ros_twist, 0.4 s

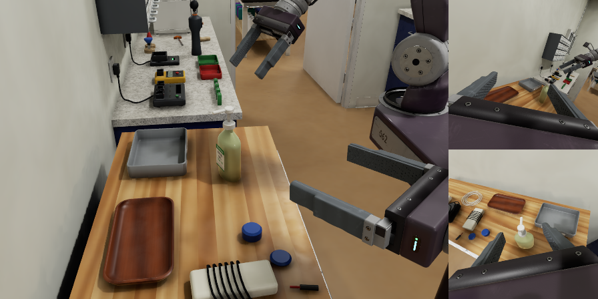R 414 -306 1215, 64 34 -69, 52 -86 5, 81. L 390 184 1243, 60 -80 -7, -80 -60 1, 110. Camera 560 573 1518, -9 -86 -51, -99 11 -1

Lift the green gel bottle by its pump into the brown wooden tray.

right_twist: {linear: {x: 0.040, y: 0.053, z: -0.057}, angular: {x: -0.19, y: 0.58, z: -0.30}}
right_gripper: {position: 0.066}
left_twist: {linear: {x: 0.000, y: 0.001, z: 0.000}, angular: {x: 0.00, y: 0.00, z: 0.00}}
left_gripper: {position: 0.110}
